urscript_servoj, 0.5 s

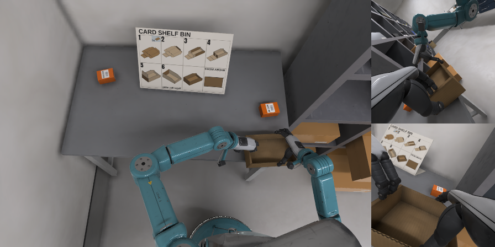R joints 20 13 -16 114 21 -79 28, 499 -123 65, 3 35 -93, 100 4 4, 96, tips 18 -25 116, 22 116 118, 6 117 119. L joints 74 35 -85 99 85 -41 -23, 472 22 86, 7 -15 -99, -18 97 -16, 31, tips 15 -24 124, 21 -71 126, 4 -69 125. Torso joints 314. Base. Camera 141 238 1167, 37 4 -93, 9 -100 -1
servoj([0.3540, 0.2256, -0.2768, 1.9870, 0.3641, -1.3706, 0.4920]) # right
rq_move(0) # right
set_thumb([0.018, -0.025, 0.116]) # right
set_index([0.022, 0.116, 0.118]) # right
set_middle([0.006, 0.117, 0.119]) # right
servoj([1.2975, 0.6129, -1.4767, 1.7243, 1.4812, -0.7107, -0.4062]) # left
rq_move(172) # left
set_thumb([0.015, -0.024, 0.124]) # left
set_index([0.021, -0.071, 0.126]) # left
set_middle([0.004, -0.069, 0.125]) # left
set_torso([0.314])
set_base([0.000, 0.000, 0.0000])

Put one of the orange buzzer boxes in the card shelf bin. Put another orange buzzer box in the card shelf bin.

servoj([0.3422, 0.2263, -0.2796, 1.9777, 0.3628, -1.3534, 0.4859]) # right
set_thumb([0.016, -0.030, 0.112]) # right
set_index([0.022, 0.121, 0.113]) # right
set_middle([0.006, 0.123, 0.114]) # right
servoj([1.3634, 0.7916, -1.4722, 1.8860, 1.3576, -0.7533, -0.1490]) # left
rq_move(19) # left
set_thumb([0.015, 0.005, 0.125]) # left
set_index([0.021, -0.099, 0.126]) # left
set_middle([0.004, -0.100, 0.125]) # left
set_torso([0.316])
set_base([0.000, 0.000, -0.0001])
